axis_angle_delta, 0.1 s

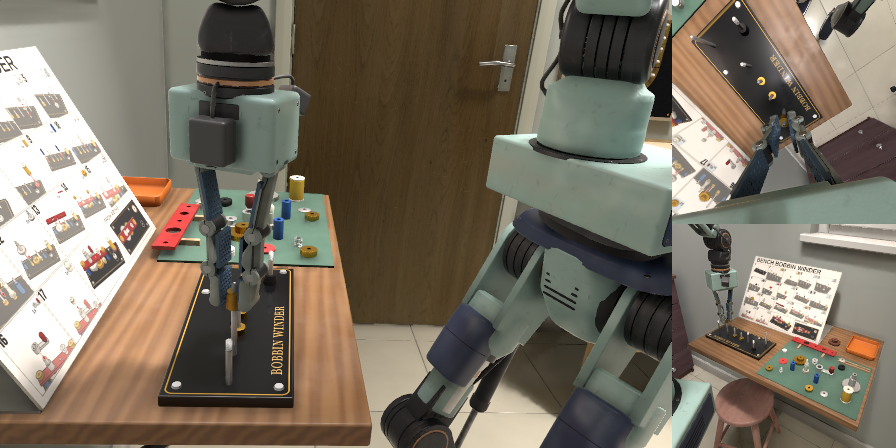R 534 35 889, 0 0 -100, -71 71 0, 15. Base. Camera 689 492 1137, -46 -81 -35, -88 47 7

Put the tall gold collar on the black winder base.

position: 0.0 0.0 -1.7; rotation: 0.37 -0.79 -0.49 0.2; gripper: 1.1
base: 0.0 0.0 0.0
